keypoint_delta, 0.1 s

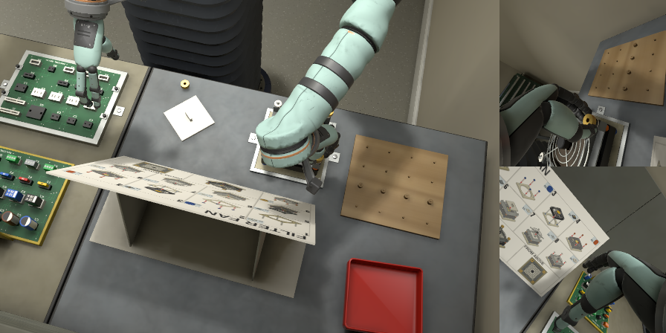R -252 688 459, 0 100 0, -25 0 -97, 81, tips 13 -10 103, 18 89 104, 3 90 105. L 131 832 379, 0 100 0, -75 0 -66, 15, tips 13 -25 105, 20 -52 105, 6 -52 105. Base. Camera 933, 0 92 39, 100 0 0

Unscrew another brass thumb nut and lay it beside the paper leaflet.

R500500499500501501500501501 L500500499511500510488500491t500485495i499506499m499506498
